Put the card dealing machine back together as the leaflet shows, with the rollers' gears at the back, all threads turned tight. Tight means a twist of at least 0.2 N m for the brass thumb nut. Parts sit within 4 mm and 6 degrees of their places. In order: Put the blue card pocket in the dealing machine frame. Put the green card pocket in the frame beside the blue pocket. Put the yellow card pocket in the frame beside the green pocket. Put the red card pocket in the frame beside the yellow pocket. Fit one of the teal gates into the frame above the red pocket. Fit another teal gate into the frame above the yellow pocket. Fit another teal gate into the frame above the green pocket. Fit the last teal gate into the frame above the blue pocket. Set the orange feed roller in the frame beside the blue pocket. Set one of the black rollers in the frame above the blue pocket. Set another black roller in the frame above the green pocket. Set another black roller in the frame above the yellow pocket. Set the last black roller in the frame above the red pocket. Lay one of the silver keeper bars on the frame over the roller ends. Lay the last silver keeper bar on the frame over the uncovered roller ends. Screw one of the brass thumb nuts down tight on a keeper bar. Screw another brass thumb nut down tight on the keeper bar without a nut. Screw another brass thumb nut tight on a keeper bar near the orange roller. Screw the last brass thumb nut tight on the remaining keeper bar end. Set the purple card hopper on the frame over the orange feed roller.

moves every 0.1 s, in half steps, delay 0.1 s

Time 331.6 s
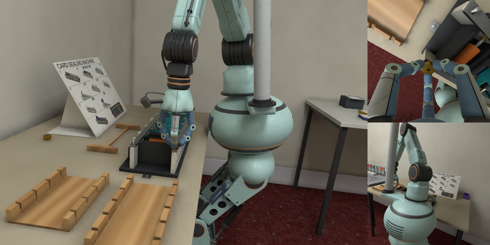C516 R500564431500600500503500600020t500482645i514509645m483508646e517432481

hold
hold
R503496501
R503494501
hold
hold
R500500500i482492490m522488487
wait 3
R503496501t500508496i489495494m514493493
R503494501500494500500t500501499i498499499m503499499
R502494499500476500500t500498500i501501500m498501500
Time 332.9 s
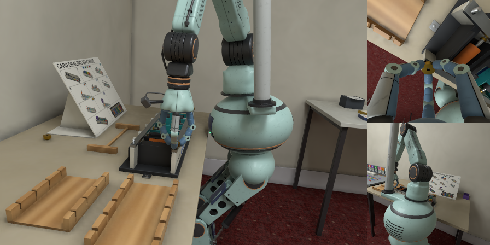C516 R500564431500600500503500600020t500482645i514509645m483509646e517432481

R502496499500454500500t500497500i502502500m497501500
R501498502500424500500t500496500i503502500m497502500
R501500502500400500500
R500500500500390500500i503501500m498501500
R499500498500388500500t500498501i503501500m498501500
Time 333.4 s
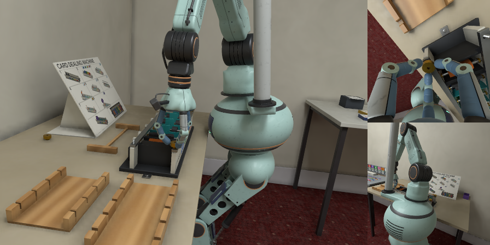C516 R500564431500600500451500587029t500477645i518511646m479511646e517431481

R500500500501388502500t500498501i503501501m498501500
R500500500501388502500t500498501i503501501m499501500
R500500500500390500500m499501500
R500500500500390500500t500499500m500501500
R498500501500390500500
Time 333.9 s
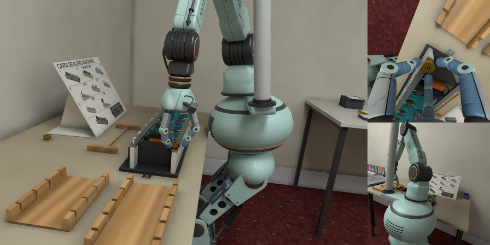C516 R500563431500600500400500501035t500475646i522513646m477512646e517431481

R500500500500388500500t500499500
R500500500500388500500
R500500500501388502500
R500500500501390502500
R500500500501390502500
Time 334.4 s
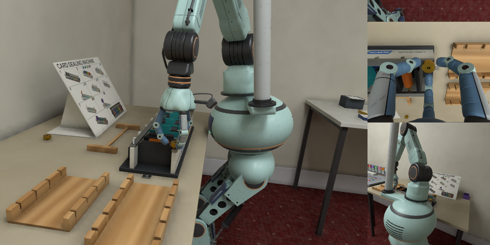C516 R500563431500600499448499414036t500474646i522513647m478513646e517431481

R500500500500388500500
R500500500500390500500
R500500500501388502500
R500500500501388502500
R500500500501390502500
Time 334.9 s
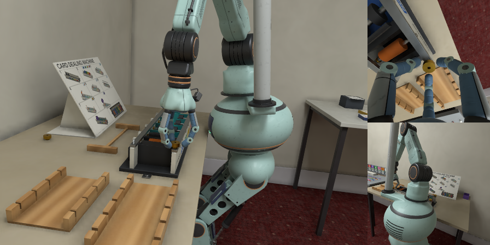C516 R500563431500600499548500412036t500474646i522513647m478513646e517431481

R500500500501390502500
R500500500501388502500
R500500500500386500500
R500500500502388499500
R500500500501388502500
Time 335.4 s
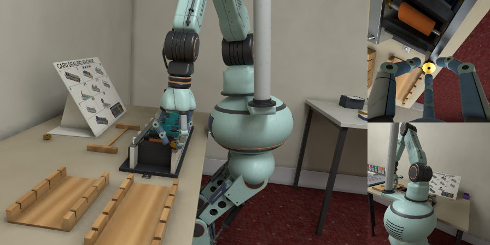C516 R500564431500600499600500496036t500474646i522513647m478513646e517431481

R500500500501388502500
R500500500500392500500
R500500500500418500500
R500500500500450500500
R500500500500476500500
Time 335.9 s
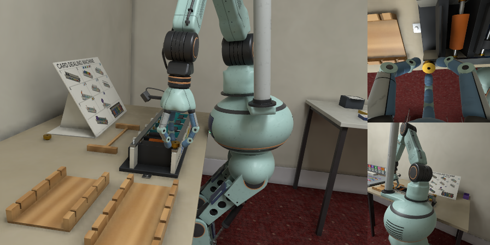C516 R500564431500600500561500579036t500474646i522513647m478513646e517431481

hold
hold
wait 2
R500502500
R500504500
hold
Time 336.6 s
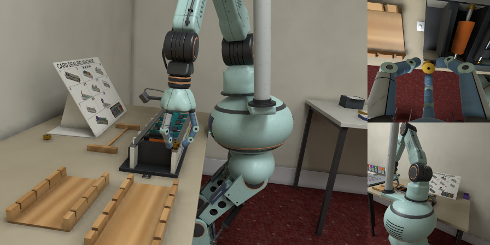C516 R500564431500600500553500585036t500474646i522513647m478513646e517431481

hold
hold
Rt500504500i496498500m504498500
R498500501500502500500
R498500501500506500500t500504500i496498500m504498500
R500500500500508500500t500504500i496497500m504498500
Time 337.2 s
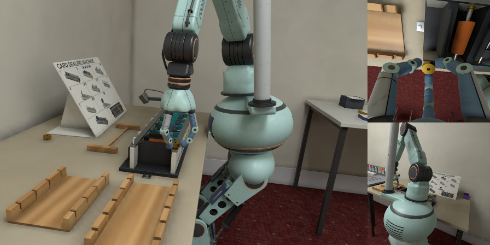C516 R500564431500600500554500584029t500477646i519511647m481511646e517432481

R500500500500516500500t500504500i496498500m504498500
R500500500500526500500t500501500i498499499m503498499
R500500500500548500500t500506497i491495495m509494495
R500500500500570500500t500511494i486492491m515490491
R499500498500590500500t500510495i487494493m513491492
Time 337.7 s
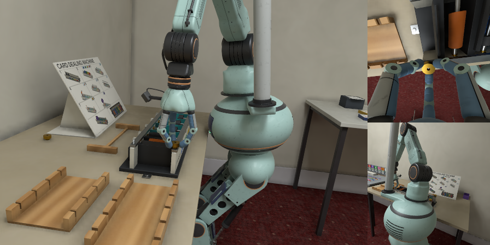C516 R500564431500600500571500571023t500480646i516509646m483511646e517432481

R499498498500600500500
R499498498500604500500t500510495i484494492m515489491
R499498498500606500500t500513494i481492490m518487489
R499498498498606501500t500515493i478491488m520485487
R499498498498606501500t500515492i477490486m521484485
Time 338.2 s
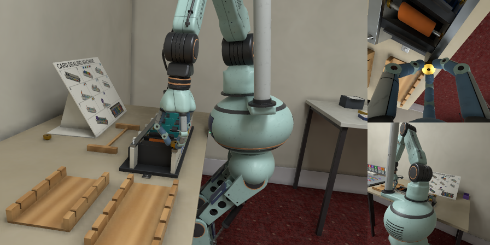C516 R500564431500600500598500478020t500483645i516507645m485511646e517432480

R499496498499606498500m521484486
R497496499499606498500t500514493i478491487m520485486
R496498498500606500500
R496496498500606500500
R497496499498604501500i478493487m519485487
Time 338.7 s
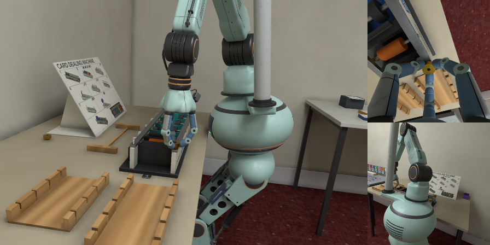C516 R500564431500600500535500407019t500483645i516507645m485511645e517432480

R497496499498606501500
R497496499500606500500
R496496501499606498500
R496496501498604501500
R496496501498606501500
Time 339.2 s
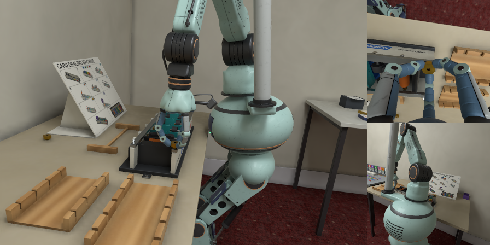C516 R500564431500600500450500413019t500482645i516507645m485510645e517432480

R496496501500606500500t500514493i477494488m518484488
R497496502499608498500
R497496502500606500500
R498496504500604500500
R498498504500604500500i479495489m519486488
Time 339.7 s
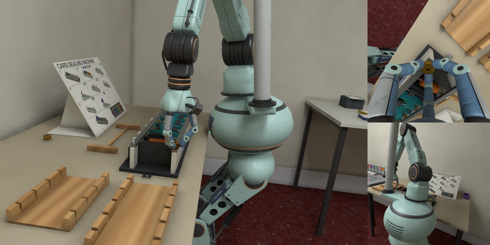C516 R500564430500600500400500504020t500482645i515507645m484509646e517432480

R499498503498604501500
R499496503500608500500t500514493i480495490m518487488
R499496503500606500500i481495490
R499498503500606500500t500513493
R501496502500604500500i482495490
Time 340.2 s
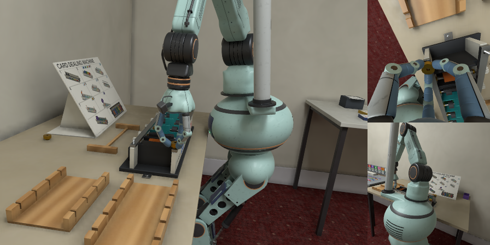C516 R500564431500600500439500579020t500482645i514508645m483509646e517432480

R501496502500584500500m519488488
R501498502500560500500
R501496502498534501500t500511495i484497492m516489490
Rt500509496i486498493m514490491
Rt500508496i487498494m514490492
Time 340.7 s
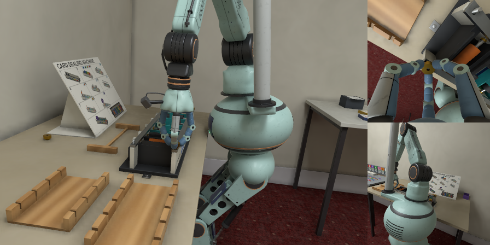C516 R500564431500600500502500600020t500482645i514508645m483509646e517432481

Rt500510495i485497493m516489491
Rt500509496i488497494m513491493
Rt500503499i496499498m505497498
R500498500500494500500t500499500i501501500m499501500
R500498500500476500500t500497500i503502500m497502500
R500498500500454500500t500496500i504502500m496502500
R500498500500424500500i503502500
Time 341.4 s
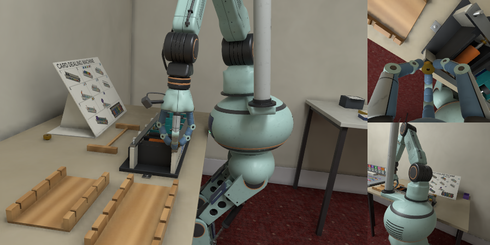C516 R500564431500600500494500600025t500479646i516509646m481510646e517432481

R500500500502402499500i504502500
R500500500501392502500t500498500m499501500
R500500500501388502500t500498501i503502501m499501500
R500500500500388500500t500498501
R500500500500388500500i502501501
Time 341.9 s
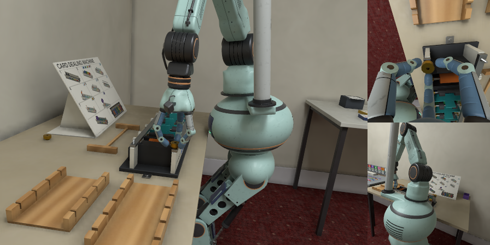C516 R500564431499600500419499559033t500476646i521512646m478512646e517431481

R500500500500390500500
R500500500500388500500
R500500500501388502500
R500500500501388502500
R500500500502388499500
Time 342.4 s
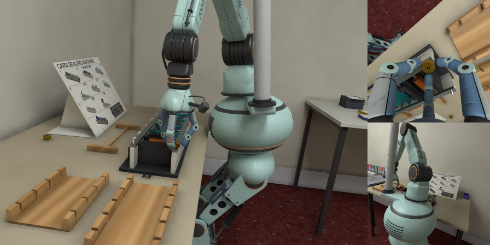C516 R500564431500600500408499460035t500474647i522513647m478513647e517431481

R500500500502388499500
R500500500501388502500
R500500500501388502500
R500500500500388500500
R500500500500390500500
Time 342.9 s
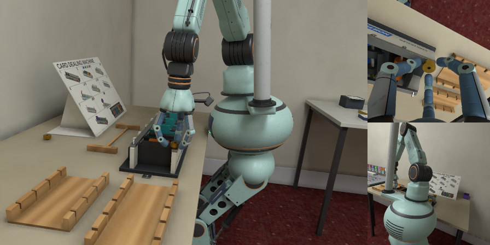C516 R500564431499600500478500403035t500474647i522513647m478513647e517432481

R500500500500390500500
R500500500501386502500
R500500500501388502500
R500500500500388500500
R500500500500390500500
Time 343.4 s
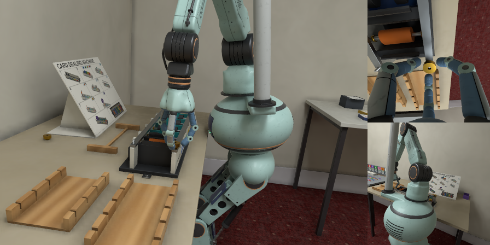C516 R500564431500600500580500440035t500474647i522513647m478513647e517432481

R500500500501386502500
R500500500501386502500
R500500500500390500500
R500500500500390500500
R500500500501392502500
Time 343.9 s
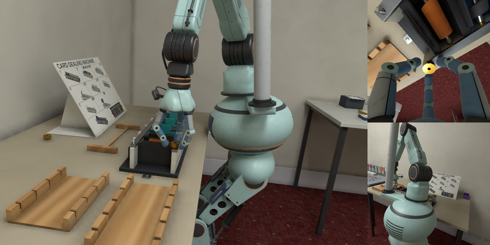C516 R500564431500600500593500538035t500474647i522513647m478513647e517432481

R500500500501420502500
R500502500500450500500
R500502500500476500500
hold
hold
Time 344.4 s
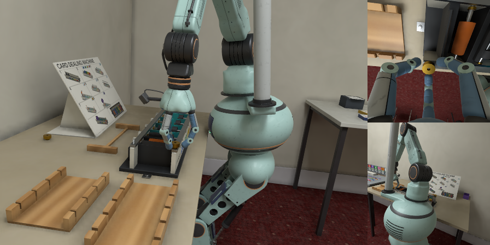C516 R500564431500600500552500585035t500474647i522513647m478513647e517432480

Rt500505500i496497500m504498500
R500500500501502497500
R500500500501506497500t500505500i495497500m504498500
R500500500500508500500t500504500i495498500m504498500
R502500499500516500500t500503499i497499499m503498499
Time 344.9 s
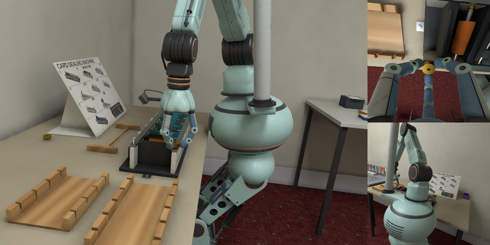C516 R500564431501600500554500584026t500480647i518510647m481511647e517432480

R500500500500526500500t500507496i491495495m510495495
R500500500500548500500t500510495i488493493m512493493
R501498502500572500500
R501498502500590500500t500510496i487494494m512492494
R500498500500598500500t500512495i485493492m513491493
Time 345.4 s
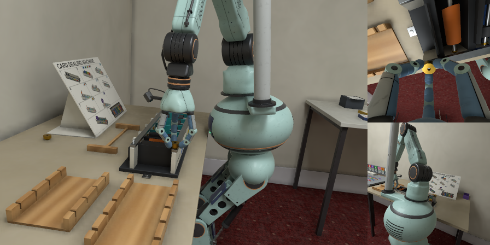C516 R500564431500600500580500560021t500482646i516508646m484510645e517432480

R500498500500604500500t500513494i483492491m515490492
R500498500500606500500t500515493i481491489m517489490
R500498500500606500500
R500498500500604500500t500514493
R500498500500606500500m516489491
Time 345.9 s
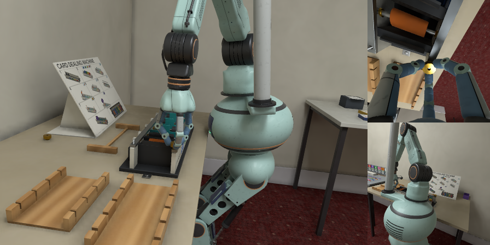C516 R500565431500600500595500470020t500482646i516508646m484509645e517432480

R500498500499606498500t500513493i482492490m515490491
R500498500499608498500
R500498500500606500500
R501498497500606500500
R499496498500604500500
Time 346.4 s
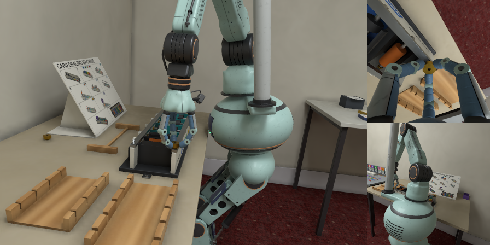C516 R500565431500600500517500401020t500482646i516509646m484509645e517432480

R499496498500604500500
R499498498499608498500t500514493i481491489m516490490
R499498498499606498500
R499496498500606500500
R499496498500608500500
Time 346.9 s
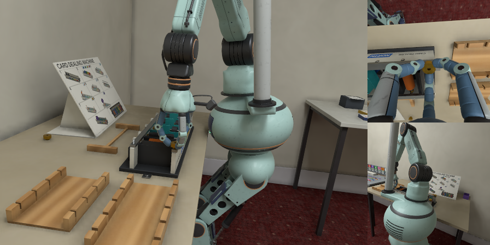C516 R500565431501600500428500431020t500482646i517506645m485510645e517432480

R498498501500606500500i479496490m514486491
R498496501500606500500
R498496501500608500500i478500490m512483491
R498498501500608500500
R500500500500496500500i478504491m510480491
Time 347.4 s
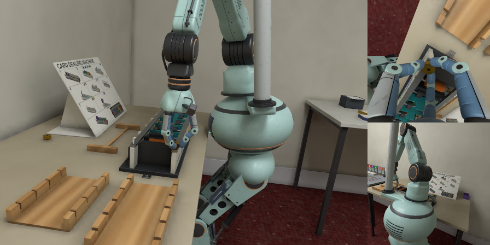C516 R500565431500600500402500522019t500482645i517502645m488514645e517432480

Rt501513494i478506491m509478491
hold
hold
hold
R501500504500510500500t501513494i480504492m512480489
R501500504500518500500t501518490i474500486m519476483
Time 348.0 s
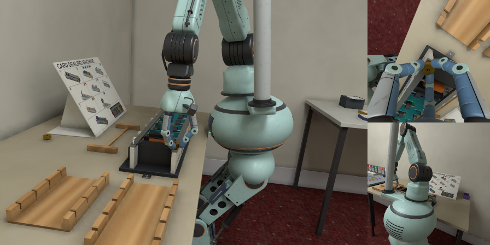C516 R500565430500600500401500510019t500483645i515505645m484512646e517432480

R501500504500522500500t501520489i472500484m520475481
R501500504500522500500t501520489m520474481
R500500500500498500500t501520489i471501484m519473481
Rt501520489m519472481
Rt501520489
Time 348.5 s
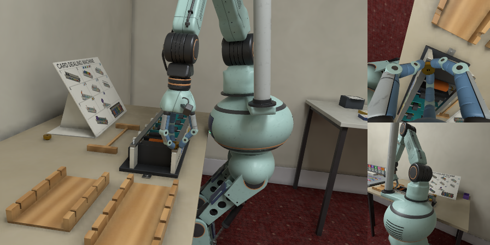C516 R500565430500600500402500521019t500483645i515504644m485512646e517432480

Rt501520489i471502485m520472481
hold
Rt501517491i476497487m521477483
Rt500507497i489500496m508489495
Rt500499500i501500500m499500500
Rt500497500i502502500m497501500
Rt500496500i503503500m496501500
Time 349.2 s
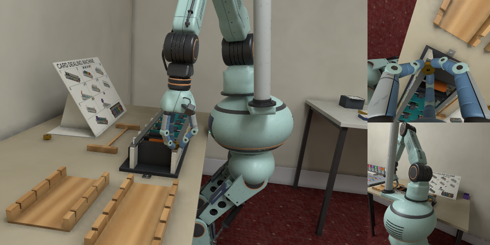C516 R500565430500600500402500518021t500482645i516504645m484513646e517432480

Rt500491500i508508500m492502500
Rt500492501i509510501m492502500
Ri506507502m495501501
hold
hold
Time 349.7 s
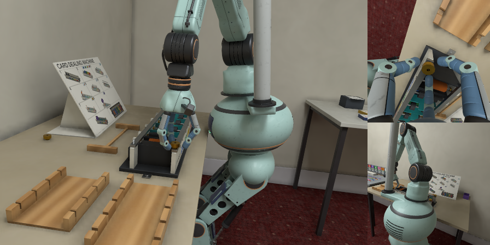C516 R500565430500600500402500519041t500472646i525514646m475515646e517432480

R498480501t500497500i502501500m498500500
R492462506
R471456514501496502500i501501500
R448458527503492501500
R429474535503488501500
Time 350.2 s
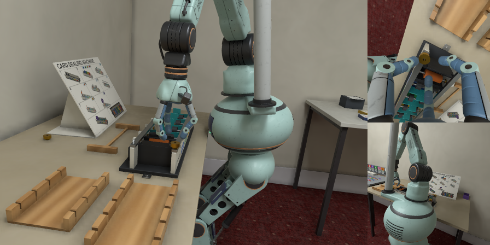C516 R496557432499600500401499517045t500469646i527515647m473515647e518429484

R416494539504488502500
R410510542504486502500
R407516544504486502500
R407520547502486503500
R407524547503486505500
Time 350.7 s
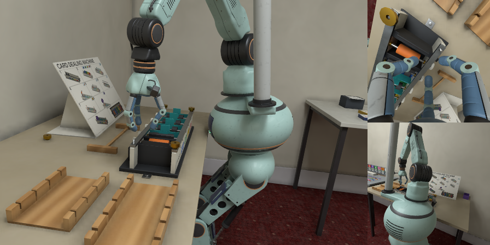C516 R475557442499600503400499506046t500469646i527515647m473515647e509430490

R407524544505486504500
R407524544504486502500
R405522546504486502500
R405522546505486504500
R405524546505486504500
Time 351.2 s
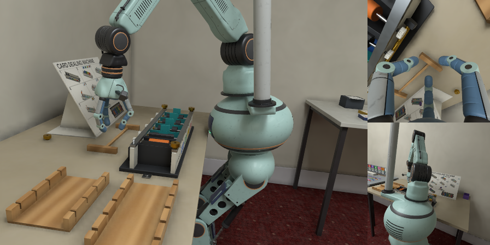C516 R447564456496600506400497491046t500469646i527515647m473515647e497438493

R405524546504486502500
R405522546504486502500
R404522547505486504500
R407524547505486504500
R408524546504486502500
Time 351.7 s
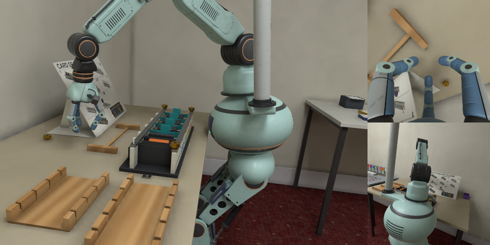C516 R421570468494599509402496478046t500469646i527515647m473515647e484451497

R407522544504486502500
R405522546504486502500
R409522543504486502500
R417522541504488502500
R436516530504490502500
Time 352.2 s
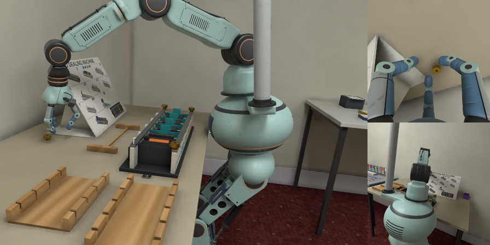C516 R397576481492599511406497465046t500469646i527515647m473515647e473469502

R458512520502494503500
R479504509
hold
hold
hold
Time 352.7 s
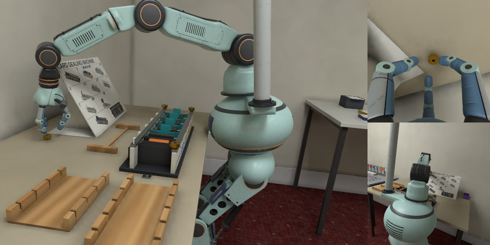C516 R389578484491599512408496462046t500469646i527515647m473515647e469479504

R492508496500498500500
R487516492
R489524495
R496528498
R499528498
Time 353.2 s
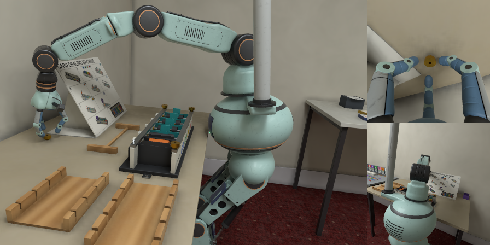C516 R387582483491599512408496461046t500469646i527515647m473515647e468484503

R499524498
R500514500
hold
Ri501501500
hold
Rt500505500i495498500m506497500
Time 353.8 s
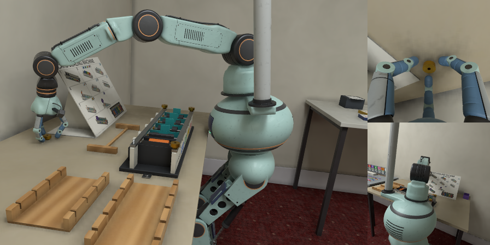C516 R387585483490599512408496461046t500469646i526515646m473515647e467488503

Rt500511501i491495501m511494500
Rt500511501i491495501m511494500
Rt500503499i497498499m504498498
R500502500t500511495i486492493m515492493
Rt500518491i478487487m523487487
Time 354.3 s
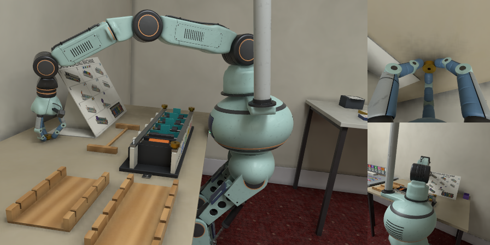C516 R387586483491599512408496461025t500479646i518511646m483510646e467488503

Rt500520491i476486486m524486486
hold
Rt500517492i477487487m521489487
Rt500515493i479488488m520490488
Rt500514493i480489489m519491489
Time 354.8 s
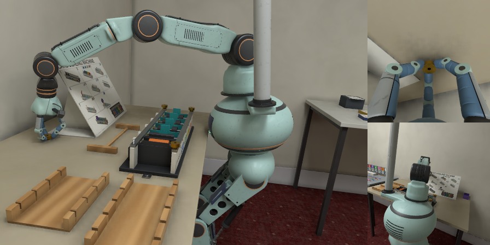C516 R387586483490599512408496461019t500483645i517510646m486507645e467488503

Rt500513494i481489490m517491491
Ri482490490m516492491
R500498500t500512495i483490491
R503484498500496500500t500511495i483491491m515492492
R510470493502492499500i484491492m515493492
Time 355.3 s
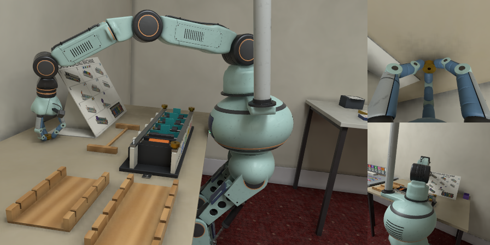C516 R387585483491599512408496461020t500482646i517510646m486508645e467488503

R524468486501482497500t500511495m514494493
R534474480499472496500t500510495i485492492
R541480478499468496500i485492493m513494494
R544484476499466496500t500510496
R545486473498464494500t500509496
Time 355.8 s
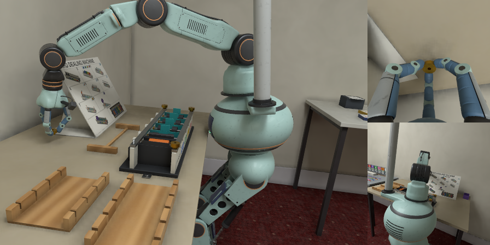C516 R395578478491599510419498442020t500482646i517510646m486508646e471475501

R545486473498464494500
R546486475499464496500i486493493m512494494
R546486475499464496500t500508496
R545486473499464496500i487493493
R543486474499464496500t500508497
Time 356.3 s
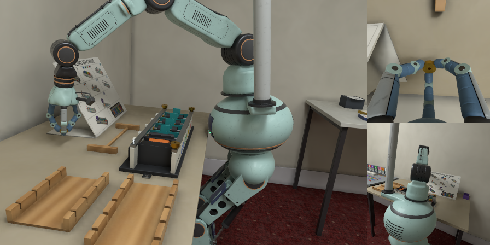C516 R407575471492599506443500418020t500482646i517510646m486508646e476463499

R543486474499466496500i486493493m512495494
R545488473498466497500
R544488476498466497500
R544486476498464497500i487493494
R546486475499464498500i488494494m511496495
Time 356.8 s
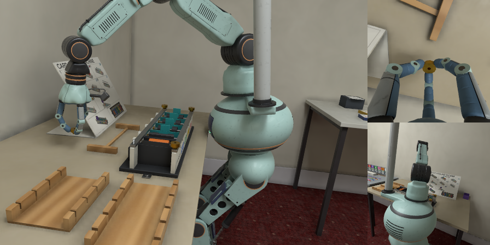C516 R419571464493600502473500404020t500482646i517510646m486508646e481455498

R545486473499464498500t500507496
R543488474498464497500t500507497m510496495
R543488474498466497500
R543486474499466498500t500508497i487493494m511495495
R546486475499464498500i486493493m512495494
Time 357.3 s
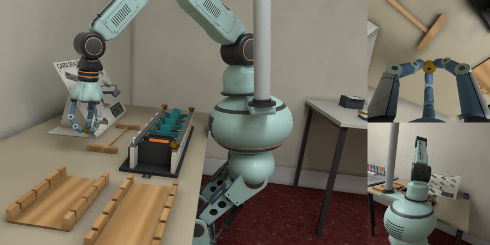C516 R431568457494600499506499400021t500482646i517510646m486509646e487448496

R546486475497464499500
R545486473497464499500i487494494m511495495
R545486473497464499500
R546486475498464501500
R544486476498464501500
